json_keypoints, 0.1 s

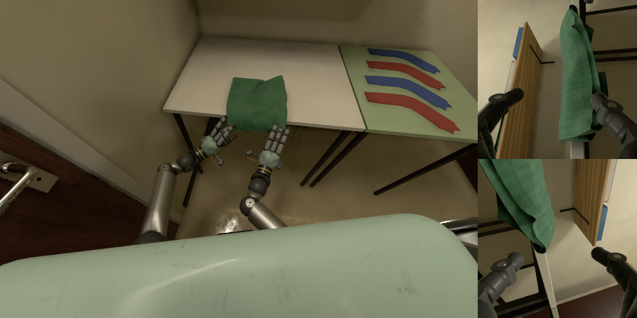R 541 -217 756, 84 -48 24, -25 6 97, 76, tips 0 -48 145, 23 103 129, 0 46 147, -23 100 131. L 585 -33 754, 46 -87 17, 25 -6 -97, 75, tips 0 47 145, 23 -102 130, 0 -45 147, -23 -103 129. Base. Head -6 59. Camera 121 -7 1302, 51 -6 -86, -11 -99 0
{"right": {"points": [440.0, -159.7, 726.2, 552.8, -220.3, 709.3, 529.2, -214.6, 801.8], "thumb": [0.0, -47.8, 144.7], "index": [23.0, 102.8, 128.9], "middle": [0.0, 45.6, 146.5], "ring": [-23.0, 100.5, 131.1]}, "left": {"points": [529.4, 71.3, 733.1, 596.4, -36.1, 708.0, 572.6, -30.4, 799.8], "thumb": [0.0, 47.4, 144.9], "index": [23.0, -101.9, 129.9], "middle": [0.0, -45.4, 146.8], "ring": [-23.0, -102.6, 129.1]}, "base": [0.0, 0.0, 0.000], "head": [-0.110, 1.026]}

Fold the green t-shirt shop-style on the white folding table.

{"right": {"points": [439.8, -159.4, 706.4, 552.7, -220.1, 689.2, 528.9, -214.4, 782.3], "thumb": [0.0, -48.0, 144.6], "index": [23.0, 101.8, 129.1], "middle": [0.0, 46.0, 145.7], "ring": [-23.0, 103.8, 127.8]}, "left": {"points": [529.0, 71.4, 714.2, 596.3, -35.9, 688.8, 572.4, -30.1, 781.2], "thumb": [0.0, 47.6, 144.6], "index": [23.0, -102.8, 129.3], "middle": [0.0, -45.7, 146.8], "ring": [-23.0, -102.5, 129.3]}, "base": [0.2, -0.1, 0.000]}
